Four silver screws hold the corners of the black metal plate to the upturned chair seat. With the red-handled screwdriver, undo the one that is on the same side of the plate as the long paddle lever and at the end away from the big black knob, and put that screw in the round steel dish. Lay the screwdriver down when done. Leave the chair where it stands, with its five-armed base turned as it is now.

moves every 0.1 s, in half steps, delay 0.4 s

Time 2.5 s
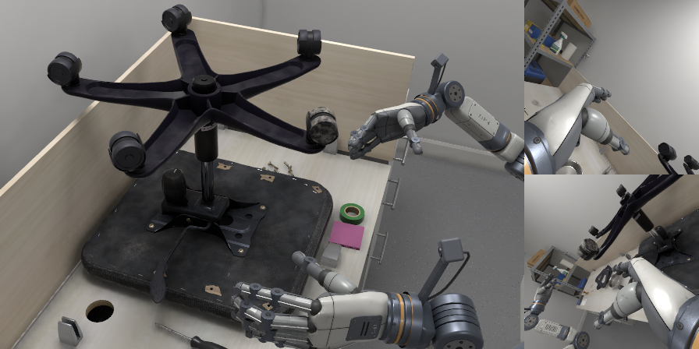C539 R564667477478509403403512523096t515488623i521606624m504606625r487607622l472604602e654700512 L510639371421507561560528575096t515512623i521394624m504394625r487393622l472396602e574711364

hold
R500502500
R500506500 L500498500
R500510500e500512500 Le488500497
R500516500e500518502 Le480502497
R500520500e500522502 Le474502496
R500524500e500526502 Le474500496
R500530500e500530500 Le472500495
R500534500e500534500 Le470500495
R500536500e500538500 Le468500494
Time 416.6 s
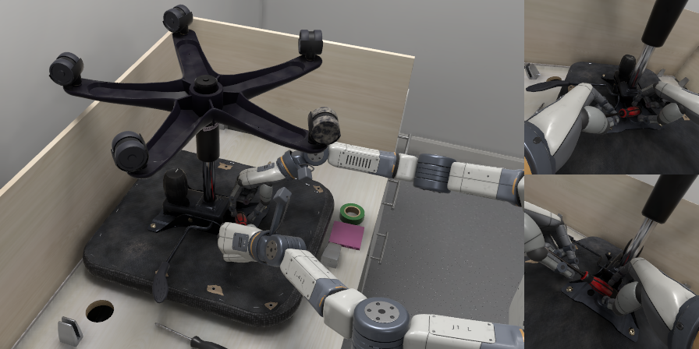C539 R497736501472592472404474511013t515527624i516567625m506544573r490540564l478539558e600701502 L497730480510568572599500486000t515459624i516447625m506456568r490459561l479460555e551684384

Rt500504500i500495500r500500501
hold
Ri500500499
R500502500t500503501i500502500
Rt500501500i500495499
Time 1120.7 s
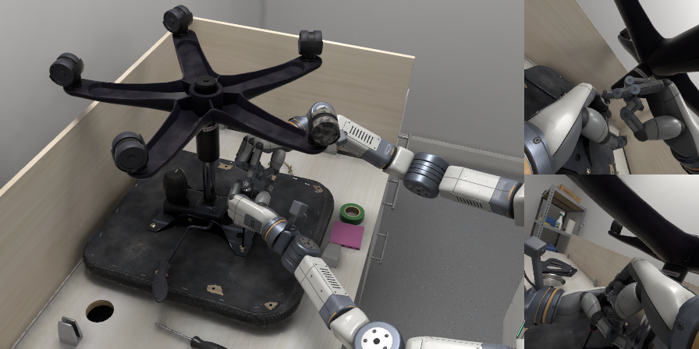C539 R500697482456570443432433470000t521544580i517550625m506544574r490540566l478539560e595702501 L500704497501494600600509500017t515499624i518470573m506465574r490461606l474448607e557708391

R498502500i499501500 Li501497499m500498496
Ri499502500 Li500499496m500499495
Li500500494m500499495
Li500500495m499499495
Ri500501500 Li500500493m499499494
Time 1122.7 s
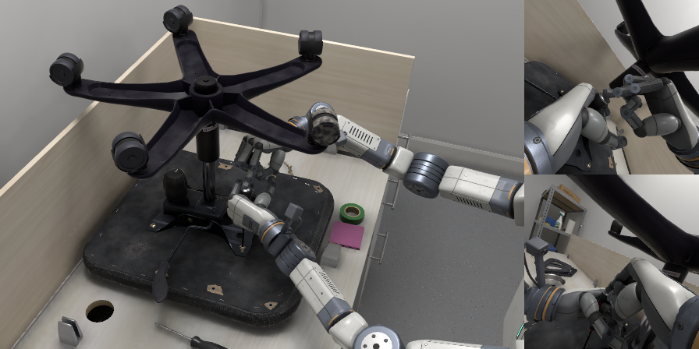C539 R500697482456570443432433470000t521544580i517550625m506544574r490540566l478539560e595702501 L499705497498494600600509502022t515500624i520463567m506463567r490461606l474448607e556707392

Ri499502500 L477504494500444498500
L481504493500454498500
L491502496500470500500
hold
Ri499503500
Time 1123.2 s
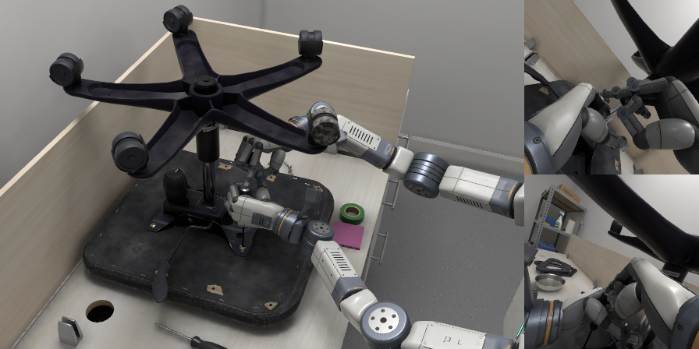C539 R500697482456570443432433470000t521544580i517550625m506544574r490540566l478539560e595702501 L492705496458495590590510543022t515500624i520462567m506463567r490461606l474448607e562707403

Ri499504500 L500502500
hold
hold
Ri499504501 Li500502503m500501504
Ri499505501 Lm500501506
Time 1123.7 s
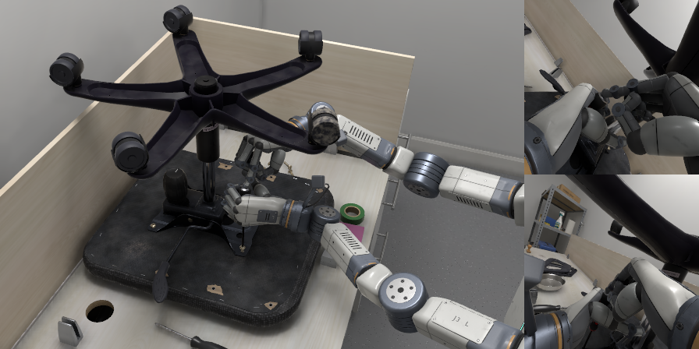C539 R500697482456570443432433470000t521544580i517549625m506544574r490540566l478539560e595702501 L489705494439495579578509562022t515500625i520462567m506463567r490461606l474448607e570704415

Li500502504m500500507
Ri499505501 Lt500502499i500501503m500501505
Ri499505501 Li500501503m500501501
Lt500499500i499502503m500502499
Ri499505501
Lt500501500i499502501m500500498
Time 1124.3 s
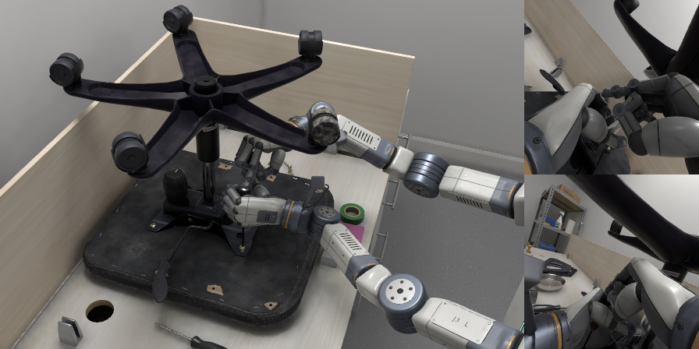C539 R500697482456570443432433470000t521544580i517550625m506544574r490540566l478539560e595702501 L489705494439495579578509561021t515500624i520465572m506464574r490461606l474448607e569704415

Lt500502500i500502499m500500499
Lt501500500i500501497
Lt500498500i501499496
hold
L500500502500502500500i501497499
L505500503500518500500
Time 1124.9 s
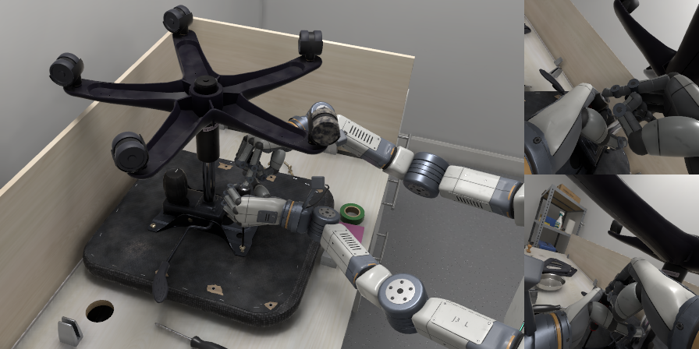C539 R500697482456570443432433470000t521544580i517550625m506544574r490540566l478539560e595702501 L489705494439495579578509561020t515502624i519468574m506465573r490461606l474448607e569704415

L511498505500536500500i500498503
L519498507500554500500i499499504e448512411
L527498509501568502500i499501504e452498412
Ri499503500 L526500504500560500500i499502502e467498432
L515502499498534500500i499504500e486502464
